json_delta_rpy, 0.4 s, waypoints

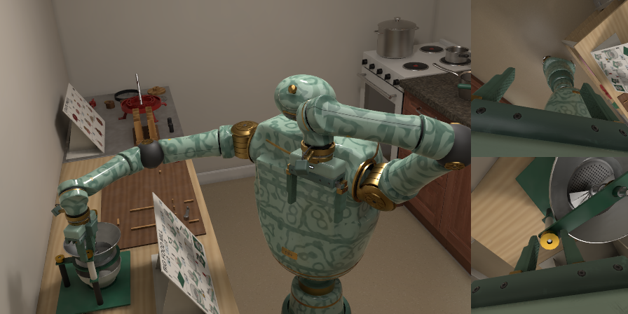R 569 -444 218, 0 0 -100, -87 -49 0, 37. L 356 233 545, 7 0 -100, 0 -100 0, 110. Base. Camera 1124 762 1168, -63 -62 -47, -68 73 -6

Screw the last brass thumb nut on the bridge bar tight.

{"right": {"position": {"x": -0.2, "y": -0.3, "z": 0.3}, "rotation": {"roll": 0.4, "pitch": -0.1, "yaw": 56.2}}, "left": {"position": {"x": 0.1, "y": -0.1, "z": 0.0}}}
